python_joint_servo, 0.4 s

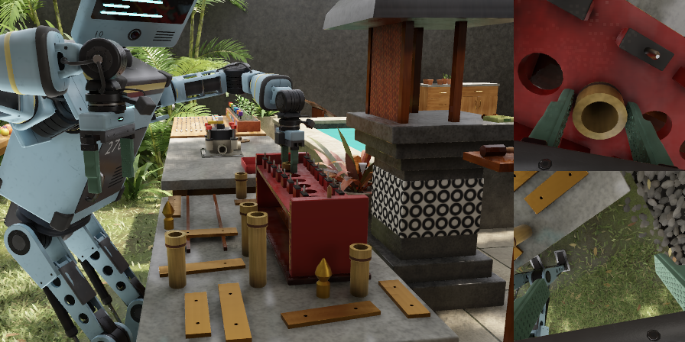R joints 52 108 -17 114 109 -92 17, 351 -507 303, 0 0 -100, 0 -100 0, 110. L joints 131 38 -111 90 101 -77 -96, 558 226 178, 0 0 -100, 58 -82 0, 53. Torso joints 401. Base. Camera 797 -1300 506, -22 95 -22, 98 22 -1
right.servo_j([0.915, 1.883, -0.291, 1.982, 1.896, -1.608, 0.304])
right.gripper.move(0.110)
left.servo_j([2.280, 0.664, -1.941, 1.576, 1.764, -1.349, -1.669])
left.gripper.move(0.053)
torso.move(0.401)
base.move(0.000, 0.000, 0.000)

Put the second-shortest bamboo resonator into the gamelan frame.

right.servo_j([0.916, 1.883, -0.292, 1.982, 1.896, -1.608, 0.303])
left.servo_j([2.351, 0.672, -1.882, 1.569, 1.815, -1.457, -1.679])
